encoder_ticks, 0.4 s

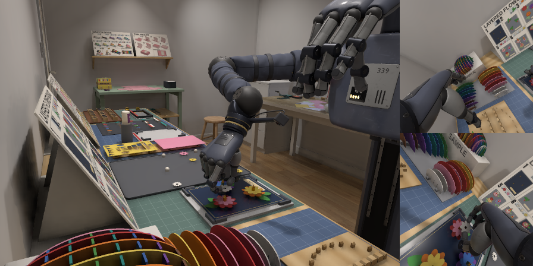R joints 87 29 -100 101 51 -60 66, 568 -35 50, -1 0 -100, 94 33 -1, 13, tips 17 26 106, 17 65 107, 6 44 66, -10 41 60, -21 40 54. L joints 76 33 -35 103 51 -115 40, 563 207 314, 0 0 -100, -100 0 0, 96, tips 15 12 123, 21 -106 124, 4 -106 125, -13 -107 122, -28 -104 102. Torso joints 647. Base. Camera 896 445 345, -46 -85 -26, -88 48 2
3033,2380,911,3201,2629,1365,2794,13,17,26,106,17,65,107,6,44,66,-10,41,60,-21,40,54,2918,2423,1654,3222,2631,738,2509,96,15,12,123,21,-106,124,4,-106,125,-13,-107,122,-28,-104,102,647,0,0,2048

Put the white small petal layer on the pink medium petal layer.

3031,2371,906,3193,2624,1377,2794,11,17,28,105,18,62,106,6,44,66,-10,41,60,-20,40,55,2920,2422,1655,3219,2632,737,2508,96,15,12,123,21,-106,124,4,-106,125,-13,-107,122,-28,-104,102,645,0,0,2048
